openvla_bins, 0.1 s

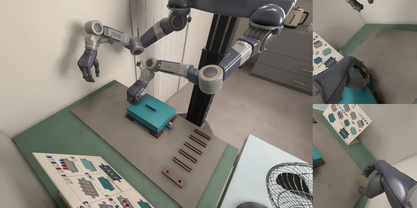R -325 -140 781, -2 72 69, -31 66 -69, 34, tips 15 22 125, 24 71 125, 7 71 126, -10 40 66, -22 39 60. L -128 -20 864, -6 71 70, 80 -39 46, 6, tips 15 -37 124, 24 -58 125, 6 -58 125, -10 -43 56, -22 -42 51. Base. Camera 656, 2 -72 -70

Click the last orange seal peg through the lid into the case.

128 128 128 128 128 128 90 128 128 128 128 128 128 128 128 128 128 128 128 128 128 128 128 128 128 128 128 128 0 128 128 128 128 128 128 128 128 128 128 128 128 128 128 128 128 128 128
